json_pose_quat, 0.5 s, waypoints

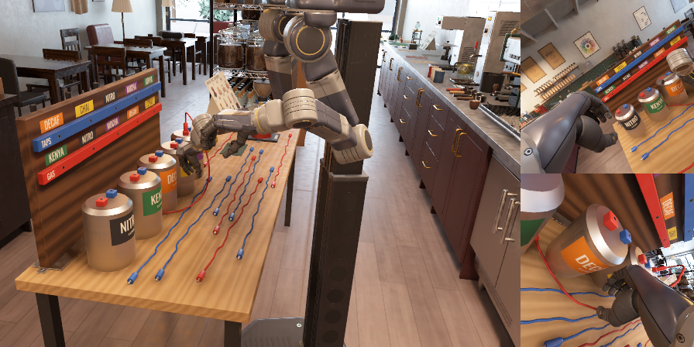R 355 -203 141, -24 -22 -95, 69 -72 0, 30, tips 15 25 125, 21 69 126, 4 69 125, -13 70 121, -27 72 110. L 285 269 395, 37 -30 -88, -78 41 -47, 26, tips 15 -26 125, 21 -67 125, 4 -68 125, -12 -68 121, -28 -70 109. Base. Camera 327 1263 734, -13 -92 -37, -99 12 4
{"right": {"position": [0.355, -0.203, 0.141], "rotation": [0.060, 0.915, 0.368, -0.155], "gripper": 0.030, "thumb": [0.015, 0.025, 0.125], "index": [0.021, 0.069, 0.126], "middle": [0.004, 0.069, 0.125], "ring": [-0.013, 0.070, 0.121], "little": [-0.027, 0.072, 0.110]}, "left": {"position": [0.285, 0.269, 0.395], "rotation": [0.087, -0.492, 0.834, -0.233], "gripper": 0.026, "thumb": [0.015, -0.026, 0.125], "index": [0.021, -0.067, 0.125], "middle": [0.004, -0.068, 0.125], "ring": [-0.012, -0.068, 0.121], "little": [-0.028, -0.070, 0.109]}, "base": [0.000, 0.000, 0.000]}

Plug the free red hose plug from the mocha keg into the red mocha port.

{"right": {"position": [0.335, -0.229, 0.029], "rotation": [0.075, 0.901, 0.393, -0.168], "index": [0.021, 0.069, 0.125], "ring": [-0.013, 0.069, 0.121]}, "left": {"position": [0.284, 0.269, 0.395], "gripper": 0.027, "thumb": [0.015, -0.025, 0.125], "index": [0.021, -0.068, 0.125], "ring": [-0.013, -0.069, 0.121], "little": [-0.027, -0.070, 0.109]}}
